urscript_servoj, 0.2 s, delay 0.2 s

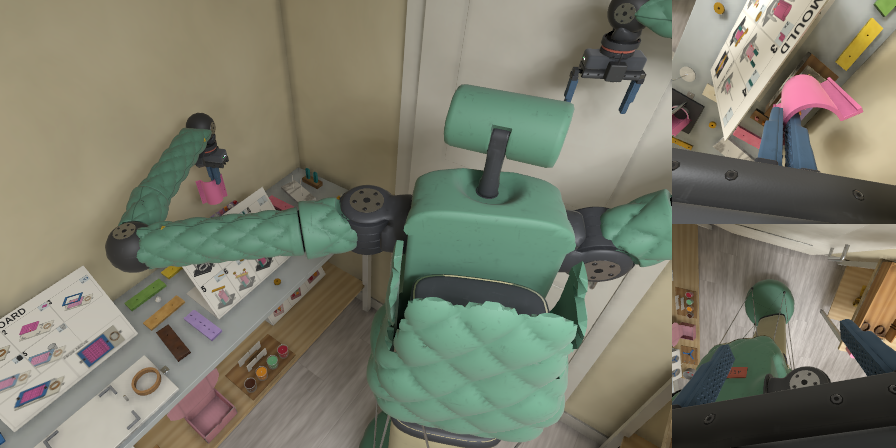R joints 10 131 37 135 151 -87 54, 347 -235 782, 0 0 -100, 0 -100 0, 110. L joints 95 111 -93 109 -92 92 -5, 409 825 395, 0 1 -100, 5 100 1, 5. Torso joints 876. Base. Camera -651 135 1289, 70 18 -69, 21 -98 -4
servoj([0.1724, 2.2949, 0.6407, 2.3479, 2.6310, -1.5243, 0.9407]) # right
rq_move(0) # right
servoj([1.6566, 1.9408, -1.6249, 1.8941, -1.6009, 1.6042, -0.0931]) # left
rq_move(244) # left
set_torso([0.876])
set_base([0.000, 0.000, 0.0000])

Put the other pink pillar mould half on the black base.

servoj([0.1742, 2.2925, 0.6376, 2.3575, 2.6281, -1.5170, 0.9443]) # right
servoj([1.6812, 1.8435, -1.6613, 1.9925, -1.5931, 1.5976, -0.1752]) # left
rq_move(255) # left
set_torso([0.881])
set_base([0.000, 0.000, -0.0003])
